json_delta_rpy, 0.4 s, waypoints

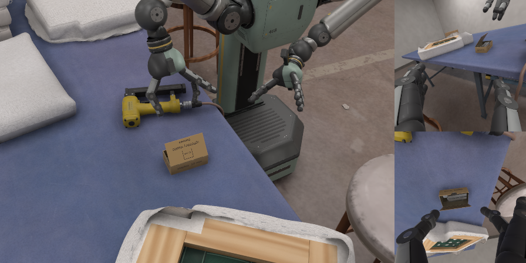R 459 -610 147, 38 8 -92, 6 99 11, 80, tips 0 -50 145, 23 101 131, 0 48 147, -23 100 132. L 481 -299 57, 56 -81 -16, -81 -50 -32, 126, tips 0 76 145, 23 -74 147, 0 -74 147, -23 -74 147. Camera 1179 -936 812, -63 34 -70, 47 88 0

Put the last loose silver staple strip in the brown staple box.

{"right": {"position": {"x": -3.8, "y": 0.5, "z": 7.6}, "rotation": {"roll": 0.0, "pitch": 0.1, "yaw": 0.0}, "thumb": {"thumb_x": 0.0, "thumb_y": -0.4, "thumb_z": 0.0}, "index": {"index_x": 0.0, "index_y": 1.9, "index_z": -1.6}, "middle": {"middle_x": 0.0, "middle_y": -0.3, "middle_z": -0.1}, "ring": {"ring_x": 0.0, "ring_y": 3.8, "ring_z": -3.6}}, "left": {"position": {"x": 0.0, "y": -0.3, "z": -0.1}, "thumb": {"thumb_x": 0.0, "thumb_y": -0.7, "thumb_z": 0.0}}}
